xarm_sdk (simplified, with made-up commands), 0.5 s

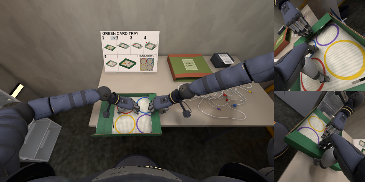R 405 -121 852, 1 2 -100, -1 100 2, 38, tips 15 19 124, 21 71 125, 4 74 125, -12 75 122, -28 77 109. L 421 54 815, 1 -2 -100, -2 100 -2, 96, tips 16 9 123, 21 -105 124, 4 -106 125, -13 -107 122, -28 -103 103. Base. Head 0 54. Camera 119 2 1463, 59 0 -81, 0 -100 0
right.set_servo_cartesian([405.0, -121.1, 851.9, 179.1, 0.4, -179.4])
right.set_gripper_position(338)
right.move_thumb(15.0, 18.9, 124.1)
right.move_index(21.0, 70.6, 124.8)
right.move_middle(4.4, 73.6, 125.0)
right.move_ring(-12.5, 75.5, 121.9)
right.move_little(-27.6, 77.1, 109.5)
left.set_servo_cartesian([421.2, 54.2, 815.4, -178.8, 0.7, -178.9])
left.set_gripper_position(850)
left.move_thumb(15.7, 8.7, 122.9)
left.move_index(21.4, -105.5, 124.3)
left.move_middle(3.6, -106.4, 125.0)
left.move_ring(-12.6, -106.7, 121.8)
left.move_little(-27.5, -103.4, 102.7)
base.move(0.0, 0.0, 0.0)
head.move(0.0, 54.3)

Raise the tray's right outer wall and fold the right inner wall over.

right.set_servo_cartesian([406.1, -124.2, 844.3, 179.8, 0.2, -179.5])
right.set_gripper_position(385)
right.move_thumb(15.2, 19.2, 124.2)
right.move_index(21.2, 79.4, 125.6)
right.move_middle(3.9, 75.0, 125.6)
right.move_ring(-12.5, 75.7, 121.9)
right.move_little(-27.5, 77.0, 109.5)
left.set_servo_cartesian([420.6, 57.2, 804.5, -180.3, 0.1, -179.3])
left.move_thumb(13.5, 8.0, 123.0)
left.move_index(21.3, -105.4, 124.3)
left.move_middle(4.6, -103.5, 127.2)
left.move_little(-27.8, -104.7, 101.8)
